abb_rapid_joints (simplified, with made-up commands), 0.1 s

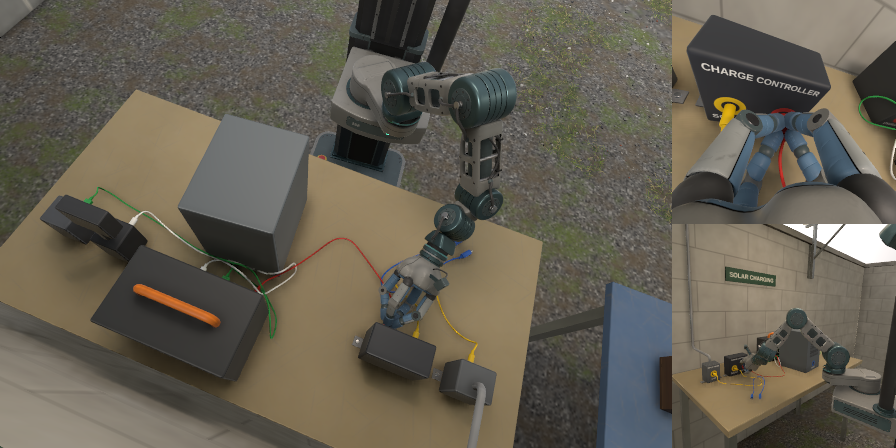R joints -37 -1 42 110 49 -12 161, 725 207 66, 84 -27 -47, -46 -82 -34, 5, tips 0 -10 159, 12 0 159, 0 15 156, -15 0 156. Torso joints 539. Base. Camera 937 54 922, -43 -4 -90, -27 96 9
MoveAbsJ [-37.5,-0.8,42.0,109.9,48.8,-12.2,161.1], v10, fine, tool0;
g_MoveTo 5.3;
Set_thumb [0.0,-9.5,158.5];
Set_index [11.7,0.0,158.9];
Set_middle [0.0,14.8,156.2];
Set_ring [-14.7,0.0,156.1];
Set_torso [538.8];
Set_base [0.0,0.0,0.0];

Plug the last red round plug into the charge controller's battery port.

MoveAbsJ [-37.4,-0.7,42.6,109.4,49.2,-12.7,161.3], v30, fine, tool0;
g_MoveTo 23.8;
Set_thumb [0.0,-23.3,157.0];
Set_index [23.9,0.0,157.4];
Set_middle [0.0,20.9,157.1];
Set_ring [-20.8,0.0,157.1];
Set_base [0.2,0.0,-0.1];
